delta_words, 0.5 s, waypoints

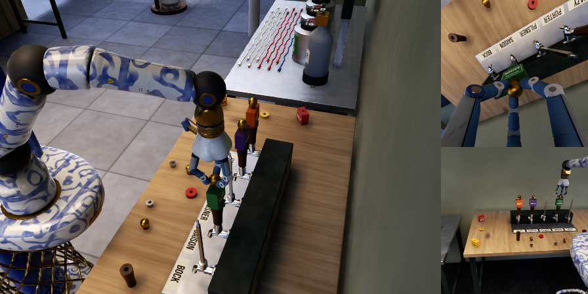R -39 633 614, 0 100 1, 97 -1 23, 23, tips 0 -19 147, 19 8 146, -17 8 147. Base. Camera 941, -3 66 75, 100 4 0

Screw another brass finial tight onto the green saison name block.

R right 3 away 1 cw 62 close 15t500509496i487500495m512494494 B500500500
